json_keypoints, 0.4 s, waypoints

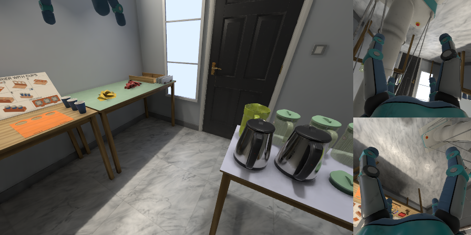R 432 -68 1327, 1 0 -100, -33 94 0, 126, tips 0 -81 118, 82 0 118, 0 82 118, -82 0 118. L 22 282 688, 24 -68 -69, 18 73 -66, 126, tips 0 73 123, 73 0 123, 0 -73 123, -73 0 123. Base. Head -35 28. Camera 151 -53 1292, 72 -51 -47, -57 -82 0
{"right": {"points": [430.8, -67.7, 1446.6, 456.0, -136.5, 1326.7, 407.3, 1.2, 1326.4], "thumb": [0.0, -81.3, 117.6], "index": [81.8, 0.0, 117.9], "middle": [0.0, 82.1, 117.6], "ring": [-81.9, 0.0, 117.6]}, "left": {"points": [-6.4, 364.1, 770.5, 35.5, 335.9, 639.4, 9.4, 229.0, 735.6], "thumb": [0.0, 72.7, 123.1], "index": [72.8, 0.0, 123.1], "middle": [0.0, -72.8, 123.1], "ring": [-72.8, 0.0, 123.1]}, "base": [0.0, 0.0, 0.000], "head": [-0.611, 0.489]}

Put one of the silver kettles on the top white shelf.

{"right": {"points": [428.5, -67.3, 1447.1, 454.6, -136.0, 1327.4, 405.8, 1.7, 1326.9], "thumb": [0.0, -81.3, 117.5], "index": [81.9, 0.0, 117.5], "middle": [0.0, 81.8, 117.7], "ring": [-82.1, 0.0, 117.4]}, "left": {"points": [-7.1, 364.5, 770.4, 35.0, 336.1, 639.5, 8.1, 229.3, 735.4]}, "base": [26.4, 2.5, -0.090], "head": [-0.605, 0.483]}
